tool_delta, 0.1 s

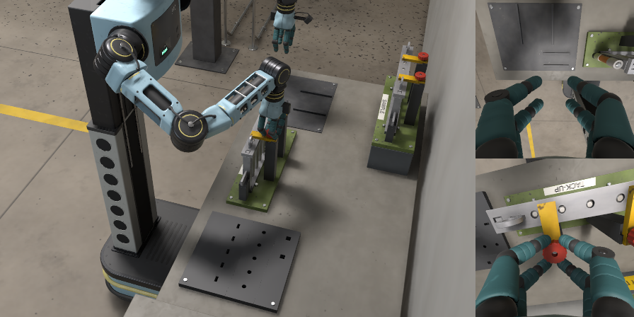R 105 1124 1333, 0 100 0, 47 0 89, 9, tips 19 -12 130, 19 13 130, -19 11 129, -19 -12 130. L 159 1055 1716, 0 100 0, -31 0 -95, 33, tips 19 24 131, 19 -25 131, -19 -24 131, -19 24 131. Base. Camera 1319, 0 68 73, 100 0 0

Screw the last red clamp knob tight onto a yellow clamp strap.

R500500499500500491491t500500499i500500500m500500499r500500500 L500500500500500500499t500500500i500500500m500500499r500499499 B500500500
